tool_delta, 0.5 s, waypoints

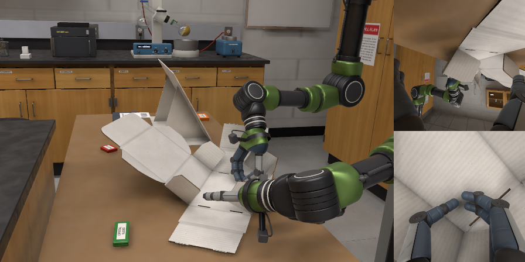R 144 446 1011, -22 97 -9, -53 -4 85, 7, tips 0 -10 137, 12 12 141, -12 16 141. L 138 399 782, 3 53 85, -100 -6 6, 126, tips 0 103 127, 12 -102 129, -12 -101 129. Base. Camera 464, 1 29 96, 100 -3 0

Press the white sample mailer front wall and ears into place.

R509502466501501496528t500483508i500513505m500510505 L500499500t500501499i500499500m500499499 B500500500
